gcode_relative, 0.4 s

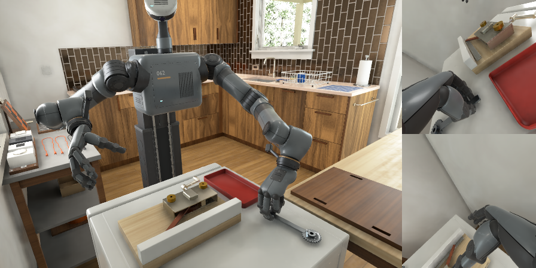R 438 -389 213, 63 57 -53, 55 -81 -21, 96, tips 17 -13 122, 29 106 124, 6 107 125, -18 107 121. L 662 -11 19, 5 1 -100, -13 99 0, 9, tips 16 -35 123, 25 -60 125, 6 -60 124, -13 -40 61. Camera 1046 -506 482, -78 53 -33, 57 82 -4

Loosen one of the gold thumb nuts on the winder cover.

T2 G91 G1 X2.5 Y-15.2 Z0.7 A-0.1 B0.4 C17.0 S0.0
T2 M100 (middle) 0.0 1.2 -0.8
T2 M100 (ring) -0.1 -1.0 -3.3
